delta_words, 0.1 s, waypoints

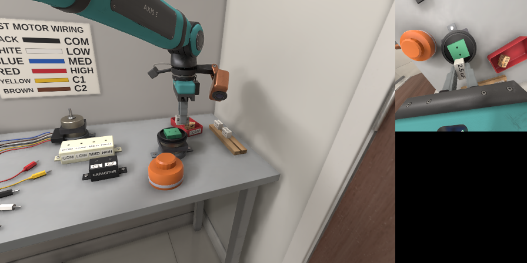R -30 263 588, 1 100 0, -22 0 98, 19. Camera 389, 3 46 89, 100 -7 0

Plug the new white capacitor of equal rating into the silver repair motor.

R left 28 down 2 near 6 ccw 8 close 19
